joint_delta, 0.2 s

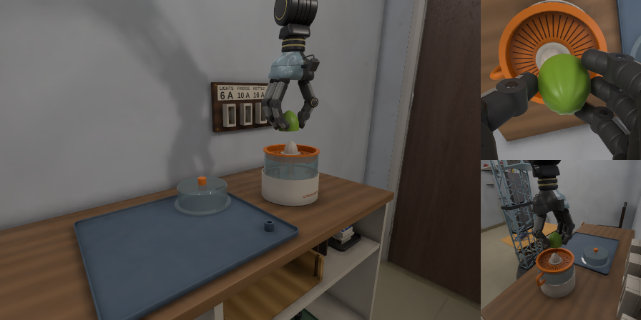R joints 52 69 18 82 -31 33 -86, 630 -478 1026, 0 1 -100, 39 92 1, 50, tips 0 -34 175, 30 28 177, 0 39 179, -30 25 177. Torso joints 892. Camera 192 85 1100, 73 -63 -25, -66 -75 -1

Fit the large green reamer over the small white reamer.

R504531498468497497489485t500511497i500498500m500484497r500500500
